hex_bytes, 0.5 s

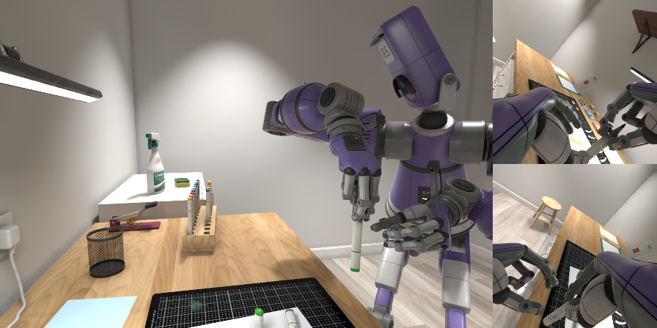R 201 153 496, -2 100 3, -2 2 -100, 5, tips 15 35 124, 24 55 126, 6 55 125, -10 42 56. L 246 190 490, -97 24 2, 1 -3 100, 34, tips 15 -22 124, 24 -71 126, 6 -71 125, -10 -40 66. Camera 361, 0 13 99, 100 0 0

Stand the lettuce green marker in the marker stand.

43745784E807816BEEFFF800800800800800800800800800800800800804805545800800800A53800800800800800800800800800800800800
